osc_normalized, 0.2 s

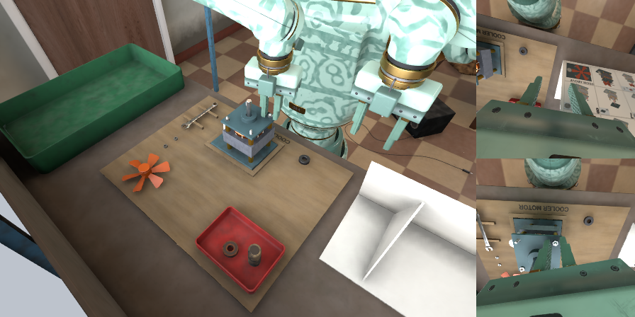R 360 38 951, 0 0 -100, -28 96 0, 18. L 352 260 1011, 0 0 -100, -1 100 0, 52. Base. Camera 777 320 1375, -47 -44 -76, -66 75 -3

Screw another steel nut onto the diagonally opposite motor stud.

[-0.002, -0.002, 0.003, 0.000, 0.000, 0.000, 1.00, 0.000, 0.000, 0.000, 0.000, 0.000, 0.000, 0.05, 0.000, 0.000, 0.000]
